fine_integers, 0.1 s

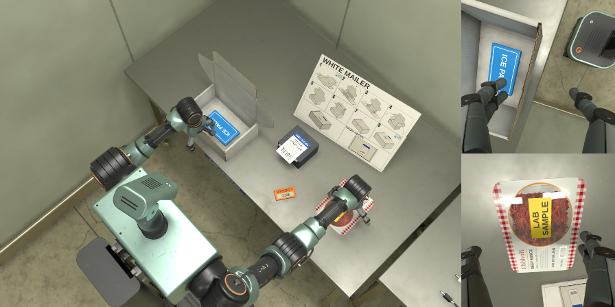R 647 -234 881, 9 2 -100, -3 100 2, 126, tips 0 -94 134, 12 74 146, -12 74 146. L 425 320 928, 9 -3 -100, -96 -26 -8, 100, tips 0 59 145, 12 -58 147, -12 -58 147. Base. Camera 3 -410 2672, 24 32 -92, 74 -67 -4
64736,-23385,88132,-425,30540,348,12610,0,-9418,13354,1152,7398,14645,-1151,7362,14631,42476,32006,92764,-24662,18877,-1346,9972,0,5912,14544,1152,-5781,14681,-1151,-5758,14651,0,0,0

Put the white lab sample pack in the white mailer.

64731,-21837,87820,-378,30528,1416,12610,0,-9407,13363,1151,7383,14654,-1152,7452,14585,42468,31996,92768,-24661,18876,-1350,10070,0,5924,14542,1151,-5814,14676,-1152,-5791,14646,-1,7,0
